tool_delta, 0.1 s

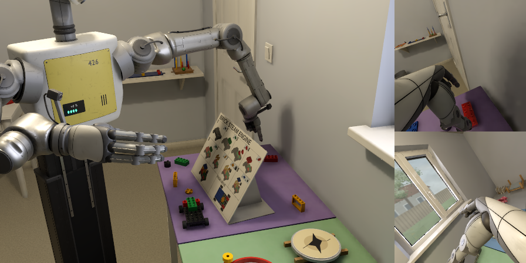R -115 324 721, 85 25 47, 52 -17 -84, 104, tips 9 -10 133, 25 112 135, 7 113 135, -11 113 131. L 268 782 1741, 33 94 5, 18 -1 -98, 56, tips 11 -2 134, 16 -100 135, 7 -47 80, -11 -44 71. Base. Camera 879, -1 40 92, 100 4 0

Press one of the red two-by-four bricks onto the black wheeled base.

R500500500500500500500 L485507524500500500500t500500500m500500500r500500500 B500500500
